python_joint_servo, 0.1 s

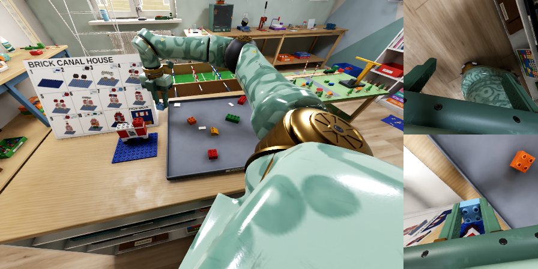R joints 117 57 -101 81 -119 110 65, 582 -396 906, 0 0 -100, -97 -23 0, 30. L joints 30 44 -40 121 86 -123 93, 396 239 666, 0 0 -100, 0 -100 0, 110. Torso joints 196. Base. Head -58 46. Camera 175 -69 1229, 37 -59 -72, -85 -53 0
right.servo_j([2.048, 0.988, -1.755, 1.414, -2.076, 1.927, 1.128])
right.gripper.move(0.030)
left.servo_j([0.518, 0.771, -0.690, 2.118, 1.508, -2.152, 1.615])
left.gripper.move(0.110)
torso.move(0.196)
base.move(0.000, 0.000, 0.000)
head.move(-1.012, 0.803)

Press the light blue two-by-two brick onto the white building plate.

right.servo_j([2.088, 0.941, -1.776, 1.422, -2.054, 1.942, 0.851])
right.gripper.move(0.019)
